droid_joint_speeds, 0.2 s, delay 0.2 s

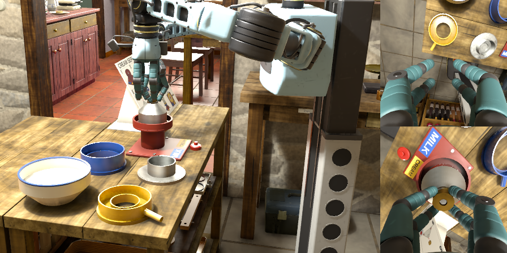R joints 83 47 -87 104 -95 89 -152, 469 -180 190, 0 0 -100, 87 48 0, 16, tips 18 -17 131, 19 15 131, -19 15 131, -19 -15 131. L joints 114 62 -100 107 104 -98 135, 446 274 329, 0 0 -100, 0 -100 0, 29, tips 19 22 131, 19 -22 131, -19 -22 131, -19 23 131. Torso joints 693. Base. Camera 342 1397 631, 0 -94 -33, -100 0 2

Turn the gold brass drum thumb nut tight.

[-0.01, 0.02, 0.00, 0.01, 0.00, -0.02, 2.13, 1.00, 0.000, 0.035, -0.012, 0.000, -0.049, -0.025, 0.000, -0.051, -0.025, 0.000, 0.048, -0.026, 0.00, 0.01, 0.00, 0.01, 0.00, 0.00, 0.00, 0.74, 0.000, 0.000, 0.000, 0.000, 0.000, 0.000, 0.000, 0.000, 0.000, 0.000, 0.000, 0.000, 0.002, 0.000, 0.000, 0.00]
